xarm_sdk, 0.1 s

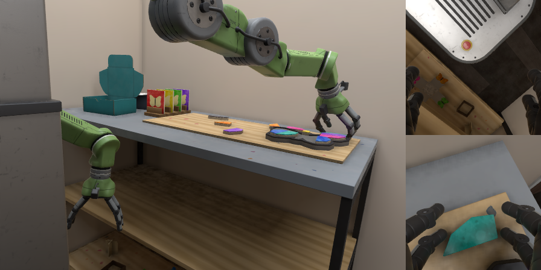R 721 -401 895, 56 -19 -81, -33 -95 0, 69, tips 18 -43 147, 18 42 147, -18 43 147, -18 -43 147. L 175 151 585, -14 0 -99, -70 71 10, 126, tips 18 74 147, 18 -74 147, -18 -74 147, -18 74 147. Base. Camera -280 -544 1058, 80 55 -22, 57 -82 5
right.set_servo_cartesian([720.9, -401.0, 894.8, 180.0, -36.2, -19.1])
right.set_gripper_position(465)
right.move_thumb(18.4, -42.6, 146.8)
right.move_index(18.4, 42.4, 146.8)
right.move_middle(-18.4, 43.0, 146.7)
right.move_ring(-18.4, -43.1, 146.6)
left.set_servo_cartesian([175.4, 151.4, 585.1, 174.3, -5.7, -134.7])
left.set_gripper_position(850)
left.move_thumb(18.4, 74.0, 146.6)
left.move_index(18.4, -74.0, 146.6)
left.move_middle(-18.4, -74.0, 146.6)
left.move_ring(-18.4, 74.0, 146.6)
base.move(0.0, 0.0, 0.0)

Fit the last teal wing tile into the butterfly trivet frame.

right.set_servo_cartesian([721.0, -401.0, 895.4, 180.0, -36.3, -19.1])
right.set_gripper_position(426)
right.move_thumb(18.4, -37.6, 146.8)
right.move_index(18.4, 37.4, 146.8)
right.move_middle(-18.4, 38.0, 146.7)
right.move_ring(-18.4, -38.1, 146.6)
left.set_servo_cartesian([175.4, 151.3, 585.2, 174.3, -5.7, -134.7])
left.move_index(18.4, -74.1, 146.5)
left.move_middle(-18.4, -74.1, 146.5)
left.move_ring(-18.4, 74.1, 146.5)
base.move(0.0, -0.1, 0.0)
